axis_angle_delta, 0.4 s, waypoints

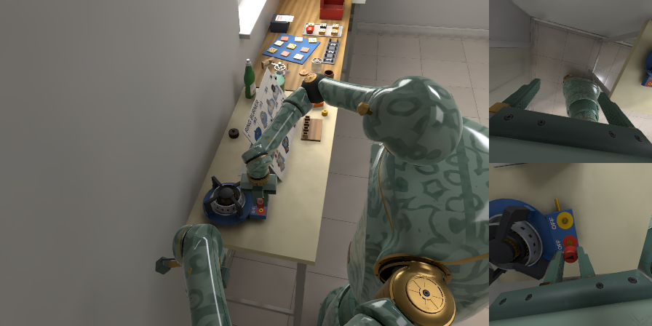R 444 -184 87, -1 1 -100, -99 -12 1, 25. L 449 226 288, 0 0 -100, 0 -100 0, 110. Base. Camera 233 536 1102, 22 -64 -74, -96 -25 -7

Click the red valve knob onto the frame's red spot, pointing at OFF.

right position: 0.1 0.0 -0.8; rotation: 0.00 -0.23 -0.97 1.7; gripper: 0.0
left position: 0.0 0.0 0.0; rotation: -0.42 -0.78 0.47 0.1
base: 0.0 -0.1 0.0
